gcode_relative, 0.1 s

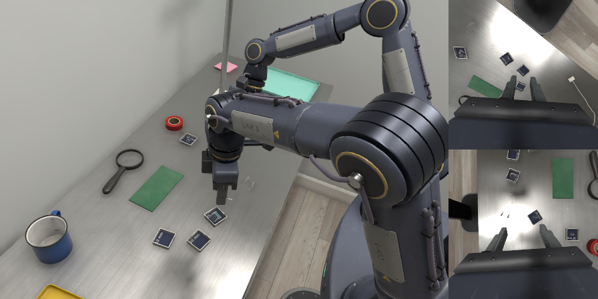R 516 -194 142, -1 44 -90, 100 4 1, 69. L 450 81 188, 0 0 -100, -48 88 0, 29. Camera 275 555 780, 26 -69 -68, -91 -42 8

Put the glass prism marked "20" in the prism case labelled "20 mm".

T1 G91 G1 X-9.9 Y-10.3 Z13.6 A-1.0 B0.0 C3.1 S79.8
T2 G91 G1 X3.4 Y-6.9 Z-12.8 A0.0 B0.2 C3.8 S28.7
